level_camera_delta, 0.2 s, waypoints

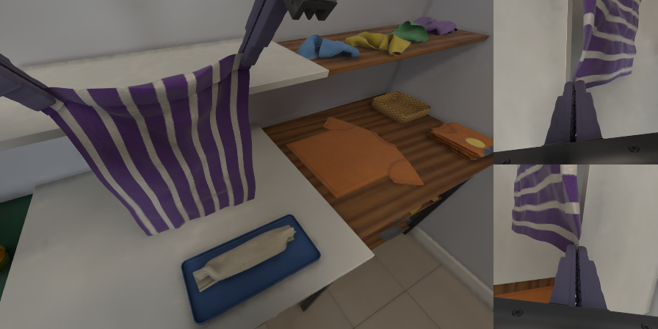R 3 113 364, -34 84 43, -35 -54 77, 3. L -245 113 227, -7 81 58, 52 52 -67, 3. Base. Head -10 45. Camera 1373, 0 71 71, 100 0 0

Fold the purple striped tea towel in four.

R499500500500500500497 L499500499500500500497 B493500539 E500500
